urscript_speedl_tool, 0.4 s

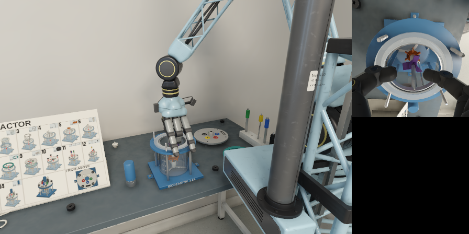R -28 386 752, -1 100 1, 35 1 -93, 44, tips 0 -35 158, 30 124 157, 0 32 160, -30 122 160. Base. Camera 535, -1 37 93, 100 4 0

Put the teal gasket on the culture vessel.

speedl(in_tool([0.000, -0.002, -0.119, 0.00, 0.00, 0.00]), a=5)
rq_move(182)
set_thumb([0.000, 0.002, 0.000])
set_index([0.000, 0.000, 0.000])
set_middle([0.000, 0.000, 0.000])
set_ring([0.000, 0.003, 0.000])
set_base([0.000, 0.000, 0.000])
